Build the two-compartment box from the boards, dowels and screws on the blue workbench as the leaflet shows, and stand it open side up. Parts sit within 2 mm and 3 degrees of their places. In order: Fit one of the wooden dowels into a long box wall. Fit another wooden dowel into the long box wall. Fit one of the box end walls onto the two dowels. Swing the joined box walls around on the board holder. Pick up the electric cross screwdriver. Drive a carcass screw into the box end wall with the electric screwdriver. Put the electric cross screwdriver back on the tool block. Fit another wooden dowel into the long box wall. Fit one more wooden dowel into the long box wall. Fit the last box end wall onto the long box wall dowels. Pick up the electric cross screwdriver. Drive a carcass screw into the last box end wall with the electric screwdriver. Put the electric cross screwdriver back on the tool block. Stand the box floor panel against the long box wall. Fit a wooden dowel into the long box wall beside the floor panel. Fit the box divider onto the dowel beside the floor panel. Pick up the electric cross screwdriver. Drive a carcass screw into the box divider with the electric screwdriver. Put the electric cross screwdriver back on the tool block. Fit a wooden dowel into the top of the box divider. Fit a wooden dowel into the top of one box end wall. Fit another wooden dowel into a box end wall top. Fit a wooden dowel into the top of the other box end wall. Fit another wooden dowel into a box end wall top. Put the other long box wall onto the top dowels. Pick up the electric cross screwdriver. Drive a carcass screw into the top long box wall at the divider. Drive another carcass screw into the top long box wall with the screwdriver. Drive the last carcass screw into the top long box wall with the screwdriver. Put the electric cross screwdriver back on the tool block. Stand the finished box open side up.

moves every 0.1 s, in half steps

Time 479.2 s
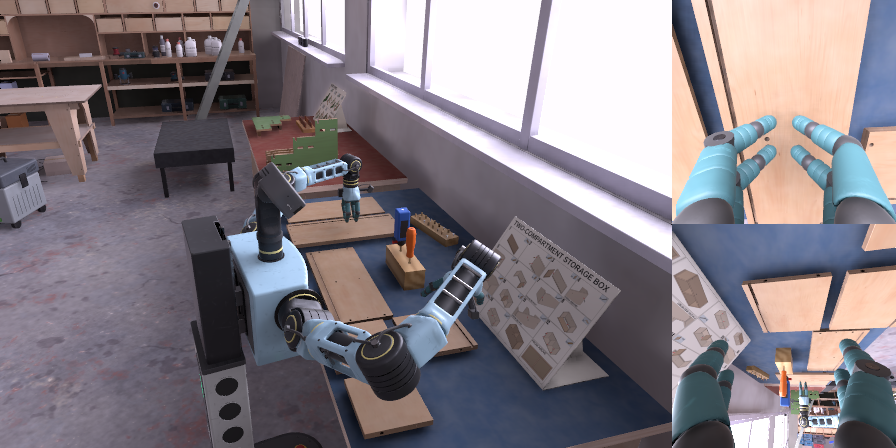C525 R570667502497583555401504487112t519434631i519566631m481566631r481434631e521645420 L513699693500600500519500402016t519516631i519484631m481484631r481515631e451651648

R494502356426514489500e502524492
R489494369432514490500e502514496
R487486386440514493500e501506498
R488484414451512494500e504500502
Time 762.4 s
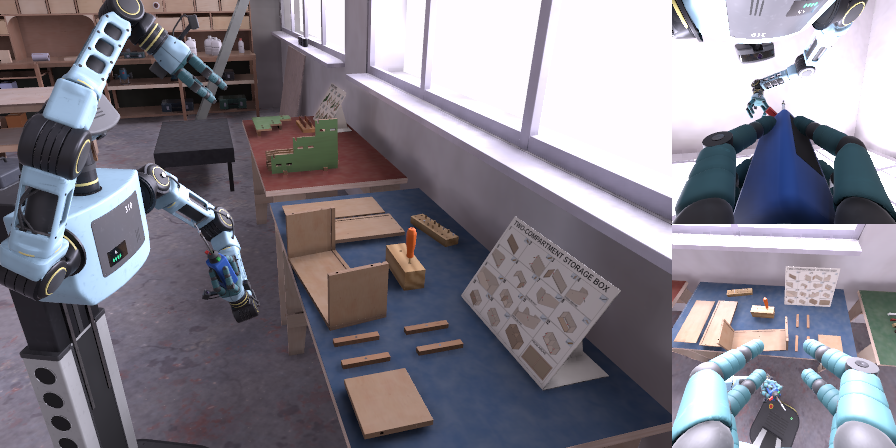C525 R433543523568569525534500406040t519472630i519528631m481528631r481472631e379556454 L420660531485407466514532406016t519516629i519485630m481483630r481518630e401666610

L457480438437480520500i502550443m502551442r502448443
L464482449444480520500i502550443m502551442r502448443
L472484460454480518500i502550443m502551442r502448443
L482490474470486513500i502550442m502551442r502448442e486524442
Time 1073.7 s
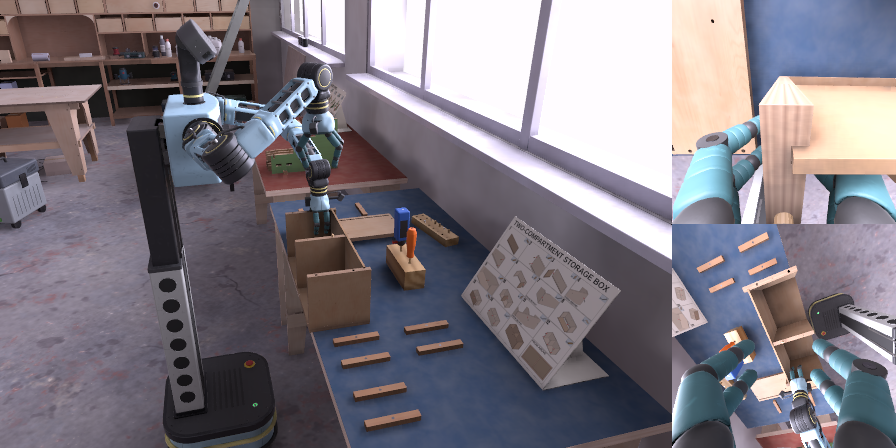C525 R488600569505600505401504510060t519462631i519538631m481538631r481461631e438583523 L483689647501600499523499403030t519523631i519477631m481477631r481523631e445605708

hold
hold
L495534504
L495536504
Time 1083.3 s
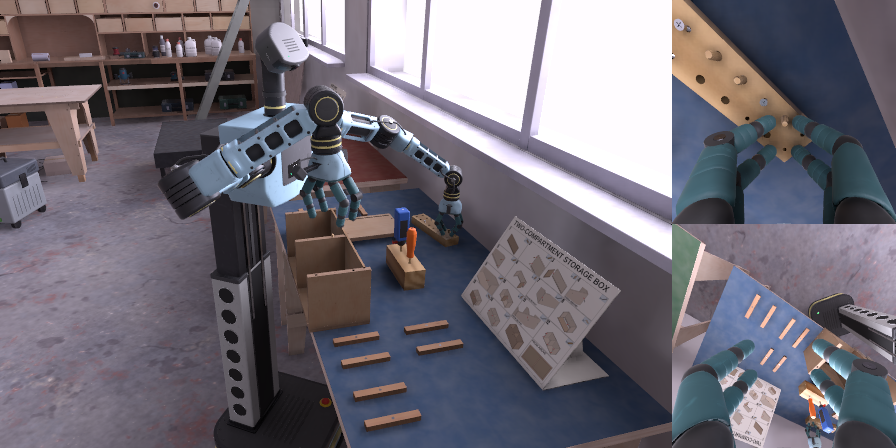C525 R497600482506600501425504566060t519462631i519538631m481538631r481461631e427583474 L606705674500600500593500464016t519516631i519484631m481484631r481516631e540610683

hold
L498500499
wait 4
L498500499
hold
hold
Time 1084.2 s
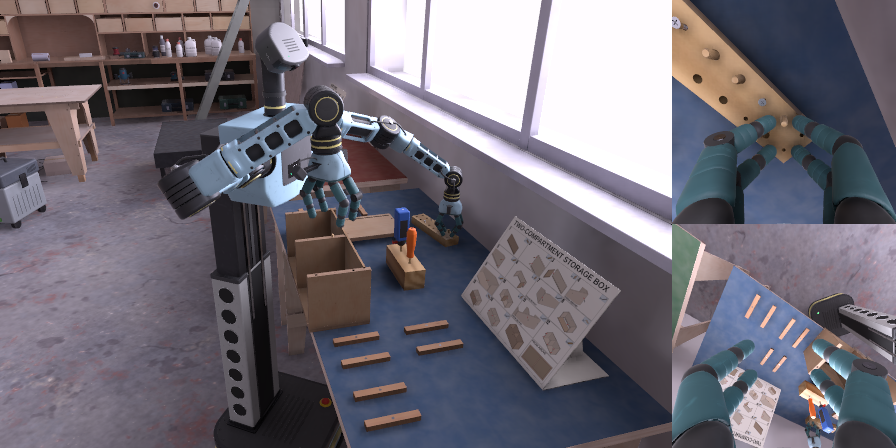C525 R497600482506600501425504566060t519462631i519538631m481538631r481461631e427583474 L606706674500600500593500464016t519516631i519484631m481484631r481516631e540611682

L498498499
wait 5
Lt500495500i500505500m500505500r500495500
hold
Lt500495500m500505500r500495500
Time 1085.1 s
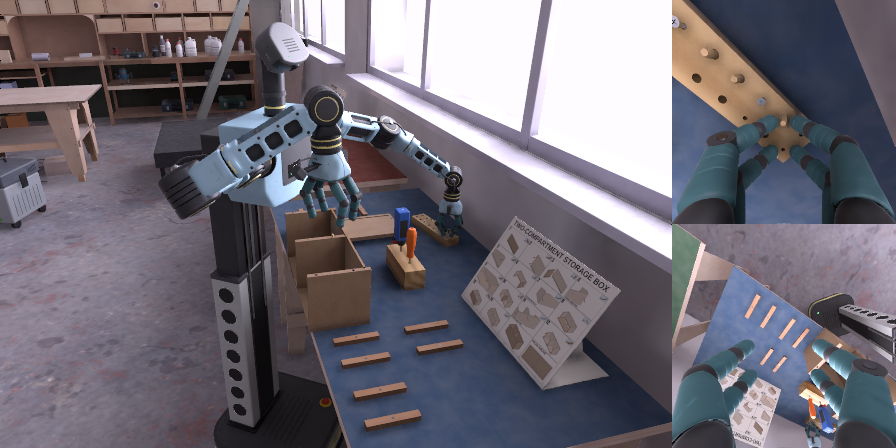C525 R497600482506600501425504566060t519462631i519538631m481538631r481461631e427583474 L606706674500600500593500464009t519513631i519487631m481487631r481513631e540611682

Lt500495500i500505500m500505500r500495500
Lt500495500i500505500m500505500r500495500
Lt500500499i500500499m500505500r500495500
Lt500501499i500500499m500505500r500495500
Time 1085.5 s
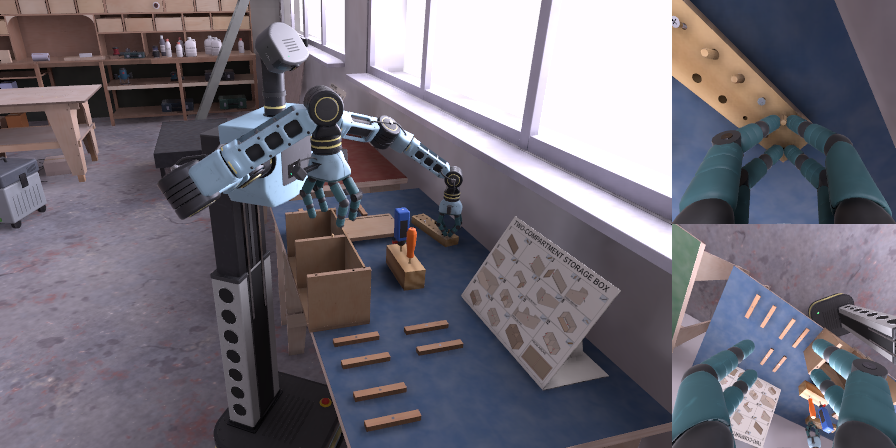C525 R497600482506600501425504566060t519462631i519538631m481538631r481461631e427583474 L606706674500600500593499464005t519510632i519489632m481492631r481508631e540611682

L497498501t500495498i500507497m500504498r500496498
Lt500493498i500509497m500505497r500495497
hold
Lt500496499i500507498m500504498r500497498
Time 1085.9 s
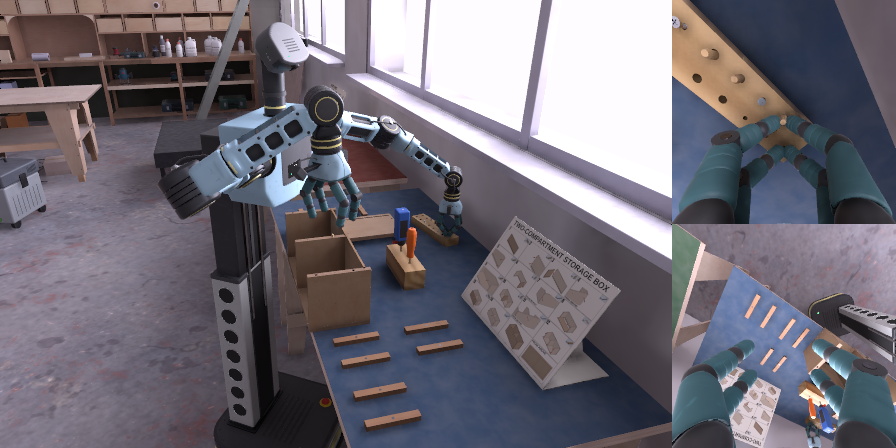C525 R497600482506600501425504566060t519462631i519538631m481538631r481461631e427583474 L606706674500600500593500464003t519509631i519489631m481494631r481506631e540611682

Li500506498m500503499
Li500507498
hold
hold
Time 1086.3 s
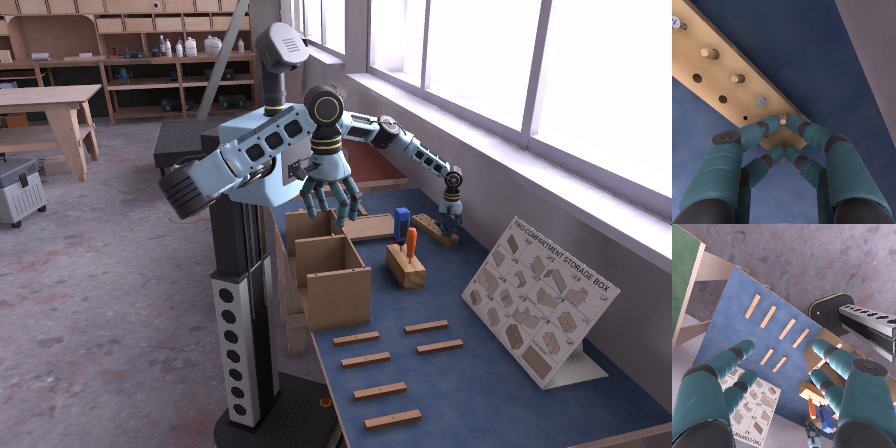C525 R497600482506600501425504566060t519462631i519538631m481538631r481461631e427583474 L606706674500600500593500464004t519509631i519489631m481493631r481507630e540611682

Lt500497499i500504498m500502499r500498499
Lt500499500i500501500m500501500r500499500
Lt500502500i500498500m500498500r500502500
Lt500504500i500496500m500496500r500504500
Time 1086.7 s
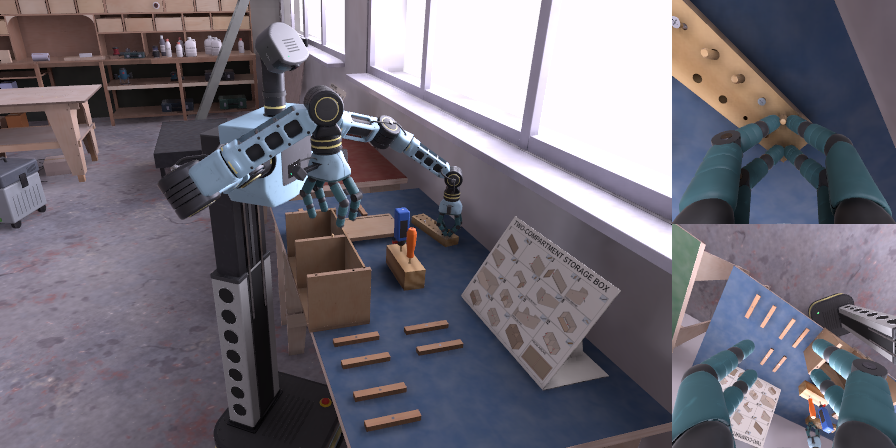C525 R497600482506600501425504566060t519462631i519538631m481538631r481461631e427583474 L606706674500600500593500464006t519510632i519488632m481493631r481508631e540611682

Lt500507500i500494500m500492500r500507500
Li500496499r500507500
Lm500495500
Lm500497500
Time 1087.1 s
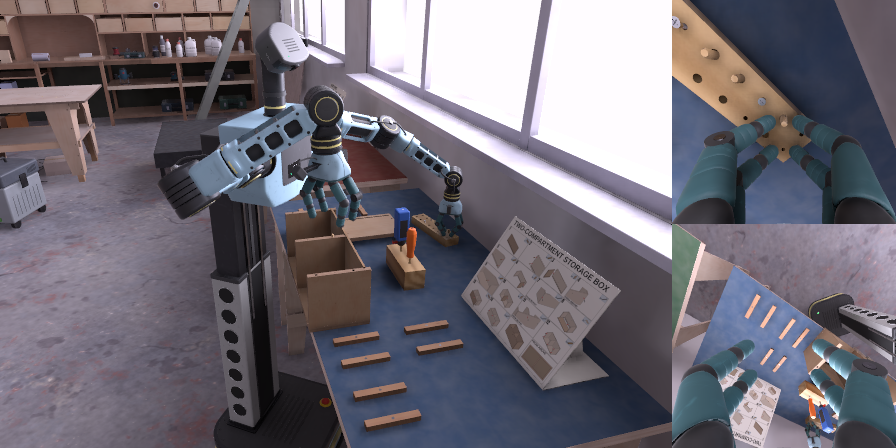C525 R497600482506600501425504566060t519462631i519538631m481538631r481461631e427583474 L606706674500600500593500464017t519516632i519484631m481486631r481514631e540611682

Lt500500499
hold
Li500501500
hold
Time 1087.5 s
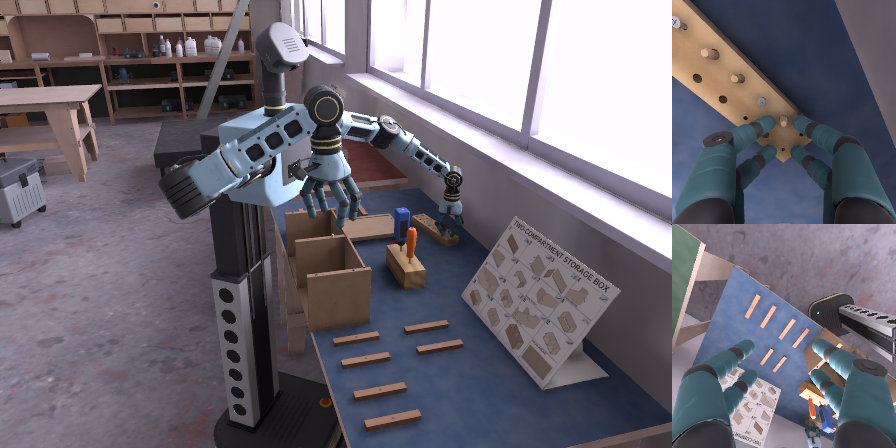C525 R497600482506600501425504566060t519462631i519538631m481538631r481461631e427583474 L606706674500600500593500464017t519516631i519483631m481484631r481515631e540611682

hold
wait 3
Lt500496500i500504500m500505500r500496500
hold
Lt500496500i500504500
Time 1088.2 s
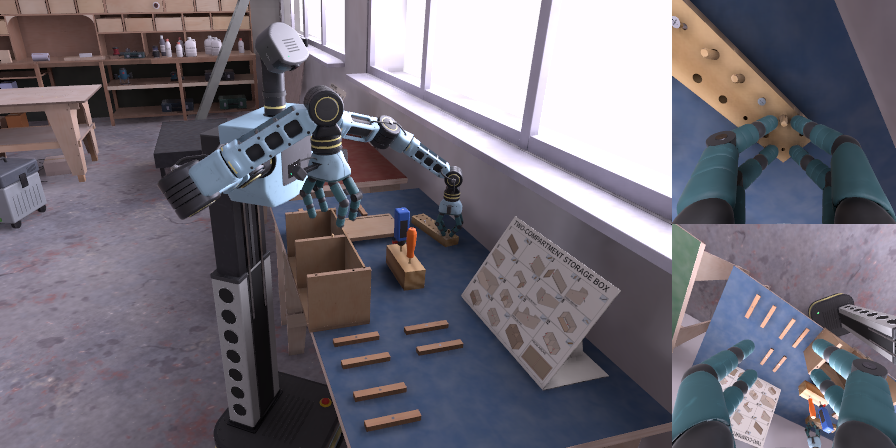C525 R497600482506600501425504566060t519462631i519538631m481538631r481461631e427583474 L606706674500600500593500464011t519513631i519487631m481487631r481513631e540611682

Lt500496500i500504500m500505500r500496500
Lt500496500i500504500m500505500
Lt500496500i500504500m500505500r500496500
Lt500501500i500499500m500505500r500496500
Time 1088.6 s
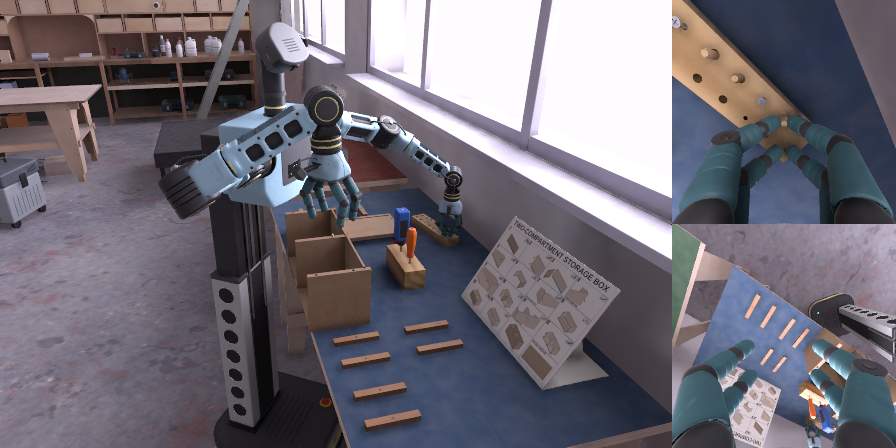C525 R497600482506600501425504566060t519462631i519538631m481538631r481461631e427583474 L606706674500600500593500464005t519510631i519489631m481492631r481509631e540611682

Lr500496501
Lr500496500
Lt500496499i500506498m500504498r500497498
Lt500494498i500509497m500507496r500495496
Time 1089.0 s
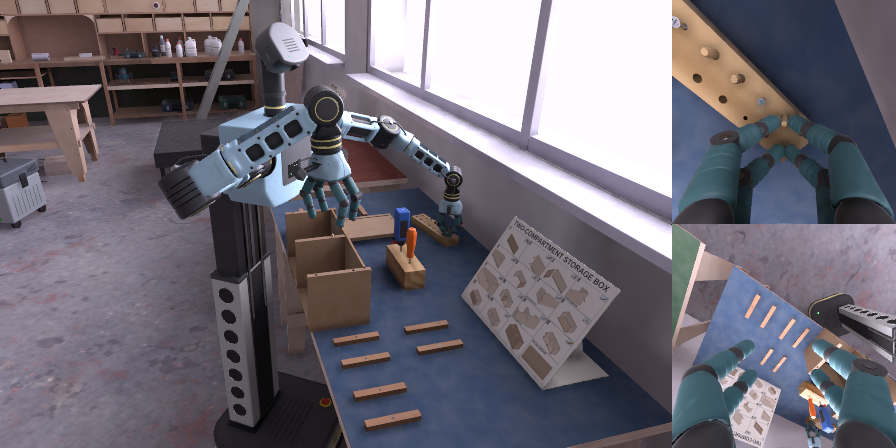C525 R497600482506600501425504566060t519462631i519538631m481538631r481461631e427583474 L606706674500600500593500464006t519511631i519489631m481494632r481507631e540611682

Lr500495497
Lm500506497
hold
hold
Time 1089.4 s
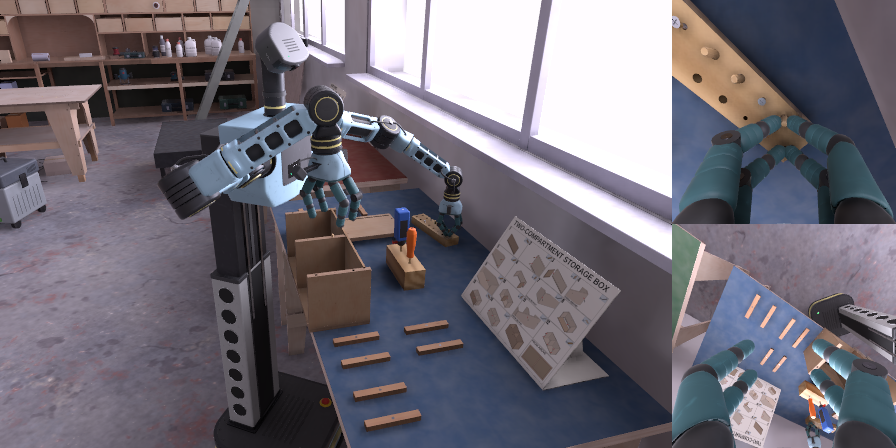C525 R497600482506600501425504566060t519462631i519538631m481538631r481461631e427583474 L606706674500600500593500464004t519510631i519490631m481495631r481507630e540611682

hold
hold
L498484499
L496470498
L496456500
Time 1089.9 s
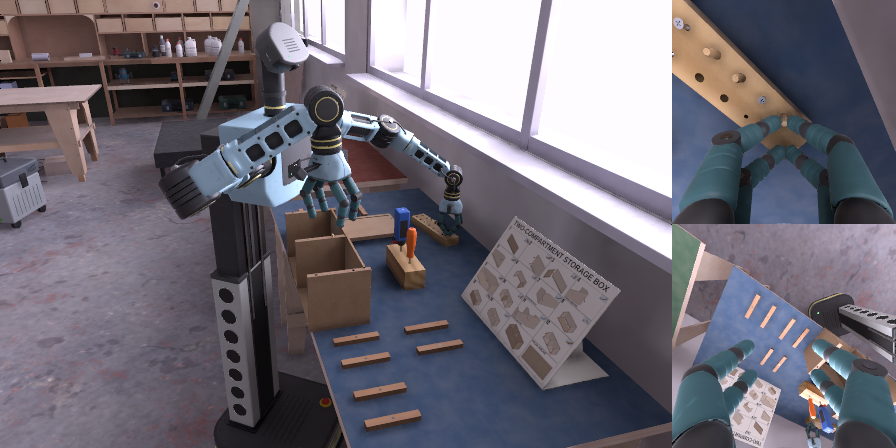C525 R497600482506600501425504566060t519462631i519538631m481538631r481461631e427583474 L606704674500600500593499464004t519510631i519490631m481495631r481507630e540610683

L496446498
L493428483499508502500
L490408460498518504500
L478398427497534505500
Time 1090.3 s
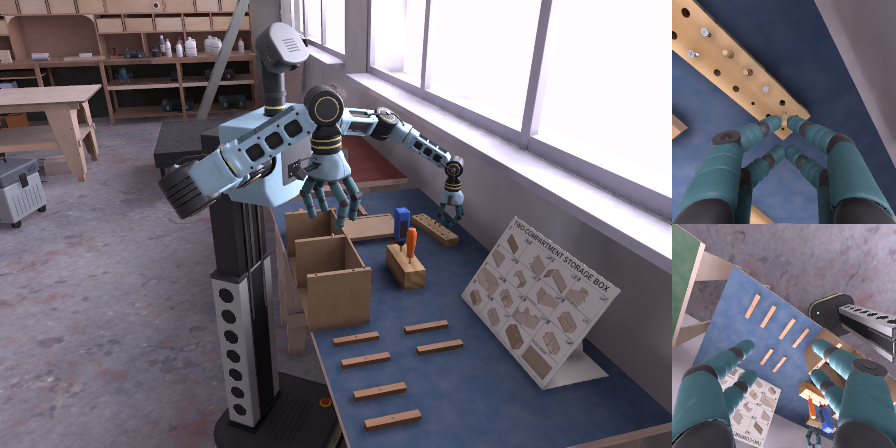C525 R497600482506600501425504566060t519462631i519538631m481538631r481461631e427583474 L605693672500600500592499461004t519510631i519490631m481495631r481507630e538603688

L467396402497548505500
L452398387499556506500
L440398385499558506500
L425400391501556507500e497462510
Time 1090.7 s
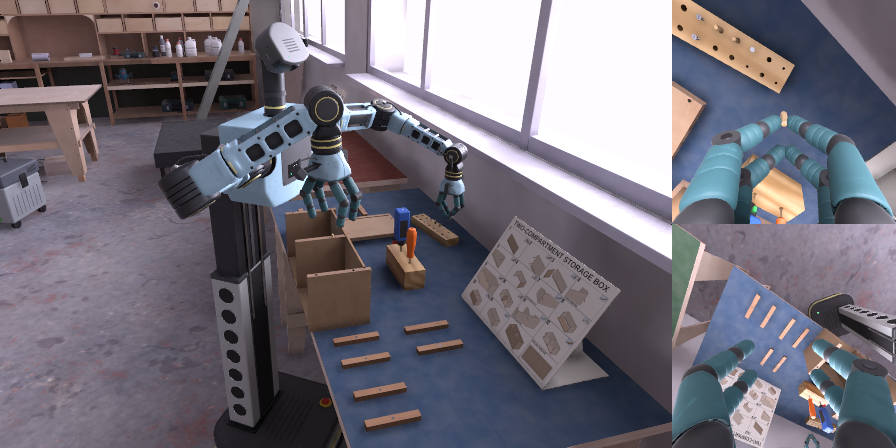C525 R497600482506600501425504566060t519462631i519538631m481538631r481461631e427583474 L600679657498600499580501440004t519510631i519490631m481495631r481507630e537596692

L416400395500552504500e493462508
L408402402500546504500e494462506
L401402405500542504500
L397406410501536503500
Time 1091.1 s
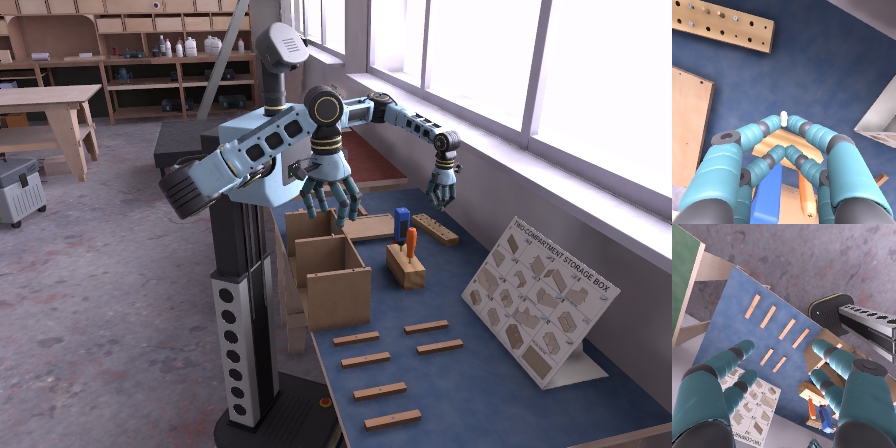C525 R497600482506600501425504566060t519462631i519538631m481538631r481461631e427583474 L585661639497600501558502418004t519510631i519490631m481495631r481507630e535590694

L392410409501530503500
L385420410498524504500
L380428407498518508500
L375444407499516511500
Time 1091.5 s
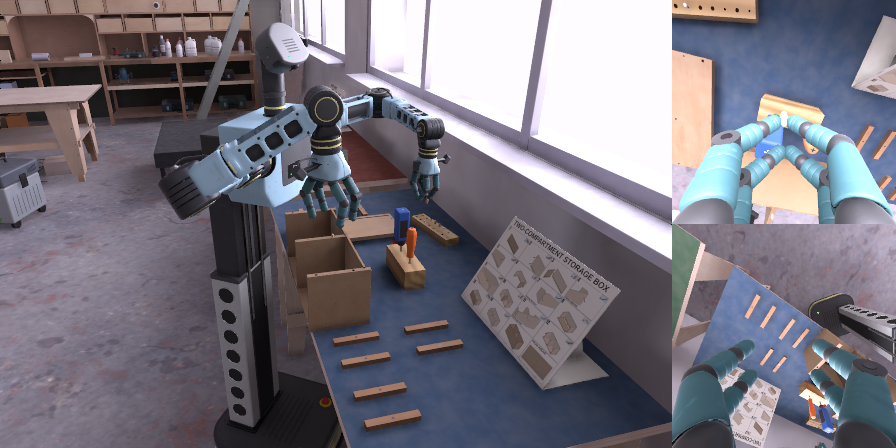C525 R497600482506600501425504566060t519462631i519538631m481538631r481461631e427583474 L570648626497600501546502411004t519510631i519490631m481495631r481507630e536586693

L371458407499514515500
L367474405500514521500e537478436
L366488404503512524500e542480418
L365500406504514525500e544484403
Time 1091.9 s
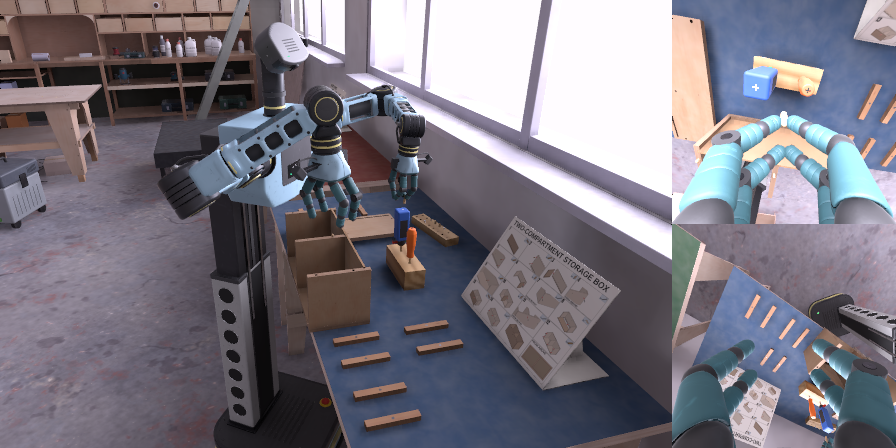C525 R497600482506600501425504566060t519462631i519538631m481538631r481461631e427583474 L546641608488599502537506407004t519510631i519490631m481495631r481507630e541583683

L362510407508516523500
L361518408508520518500
L360524410508522511500
L362530411503526499500
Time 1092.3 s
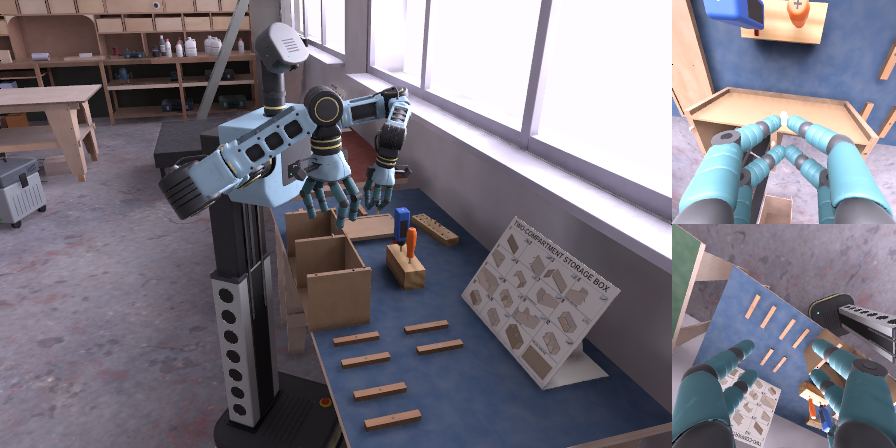C525 R497600482506600501425504566060t519462631i519538631m481538631r481461631e427583474 L524644593480597509527515405004t519510631i519490631m481495631r481507630e548581664

L366534411497530489500
L380534414488534480500
L398530424480534473500e481484371
L422524439477530476500e477480401
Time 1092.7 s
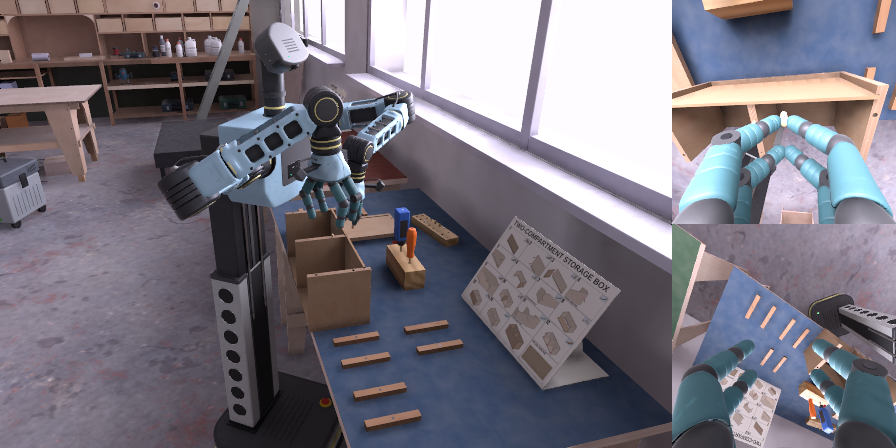C525 R496600482506600501425504566060t519462631i519538631m481538631r481461631e427583474 L505649579491599509511510401004t519510631i519490631m481495631r481507630e548580639

L442518457478524481500e479484429
L463510475485514490500e486492458
Le494500481
hold
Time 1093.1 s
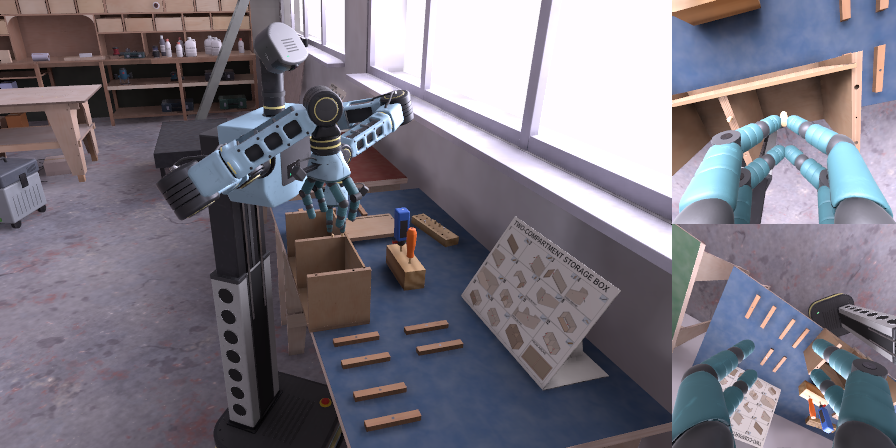C525 R496600482506600501425504566060t519462631i519538631m481538631r481461631e427583474 L498652573500600501501501400004t519510631i519490631m481495631r481507630e545578630

hold
hold
hold
hold
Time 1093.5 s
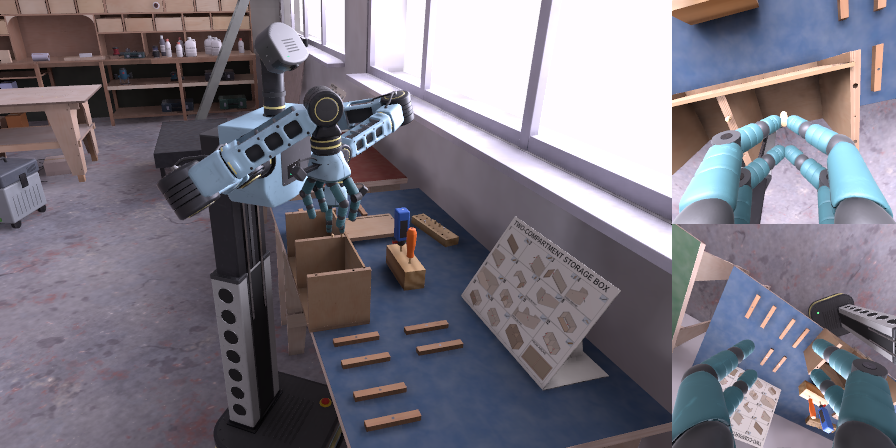C525 R497600482506600501425504566060t519462631i519538631m481538631r481461631e427583474 L498652573500600500501500400004t519510631i519490631m481495631r481507630e545578630

hold
L500500504
hold
hold
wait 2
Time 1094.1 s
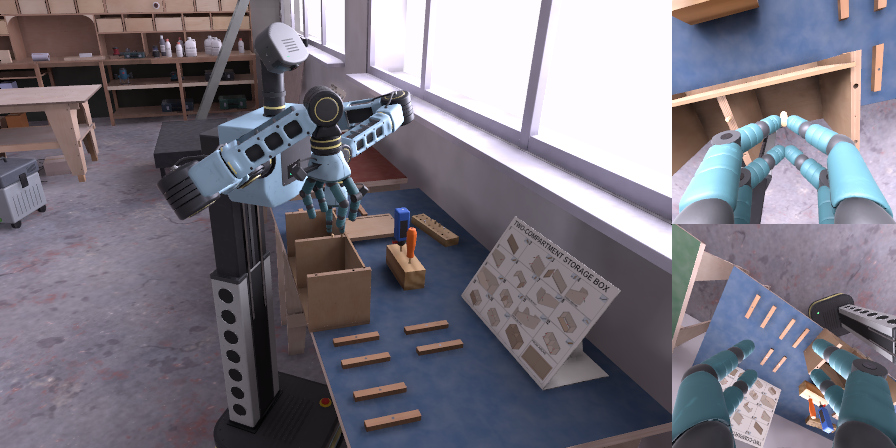C525 R497600482506600501425504566060t519462631i519538631m481538631r481461631e427583474 L498652573500600500501500400004t519510631i519490631m481495631r481507630e545578631

B495504503
B486510507
B475517513
B466522518
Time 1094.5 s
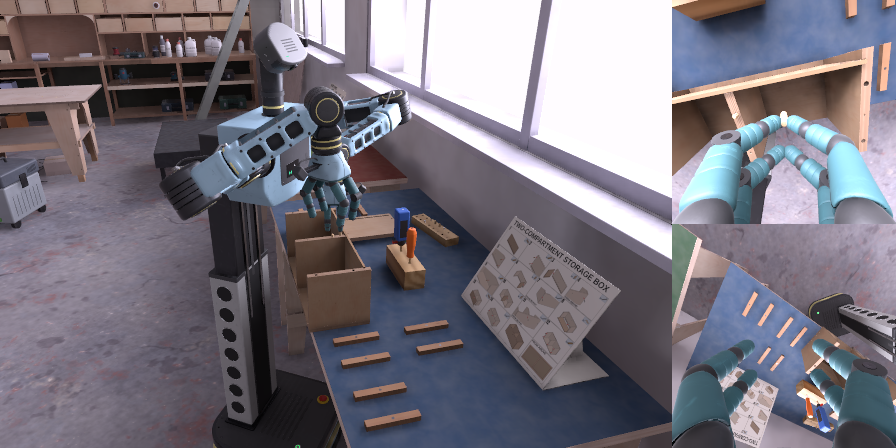C525 R496600487506600502424503565060t519462631i519538631m481538631r481461631e426583479 L496652578500600501502501400004t519510631i519490631m481495631r481507630e541578638

B458528522
B451533526
L499500502 B446536528
B444537530
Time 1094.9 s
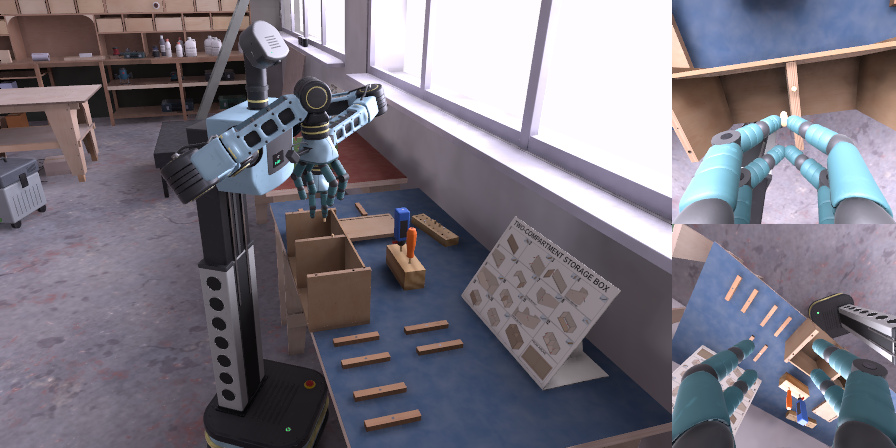C525 R490600508506600501420504560060t519462631i519538631m481538631r481461631e421583497 L485652599500600500509500400004t519510631i519490631m481495631r481507630e525578664

B444537530
B445536529
B448534527
B454530524
